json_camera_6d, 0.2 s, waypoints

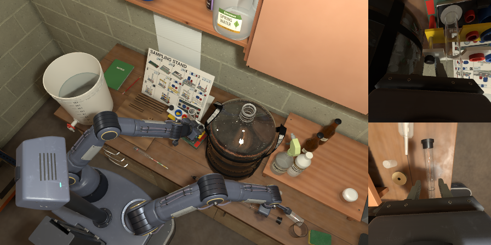R 379 408 1315, 10 50 86, -46 79 -40, 45. L 82 29 1415, 56 -3 82, -60 -70 39, 27. Base. Camera 1448, -2 -46 -89
{"right": {"position": [0.379, 0.408, 1.315], "rotation": [0.880, 0.360, -0.309, -0.464, 0.790, -0.402], "gripper": 0.045}, "left": {"position": [0.082, 0.029, 1.415], "rotation": [-0.569, 0.711, 0.413, -0.597, -0.703, 0.386], "gripper": 0.027}, "base": [0.000, 0.000, 0.000]}

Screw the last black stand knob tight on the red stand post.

{"right": {"position": [0.380, 0.408, 1.315], "rotation": [0.880, 0.360, -0.309, -0.464, 0.790, -0.402], "gripper": 0.045}, "left": {"position": [0.083, 0.029, 1.415], "rotation": [-0.574, 0.706, 0.415, -0.590, -0.708, 0.388], "gripper": 0.042}, "base": [0.000, 0.000, 0.000]}
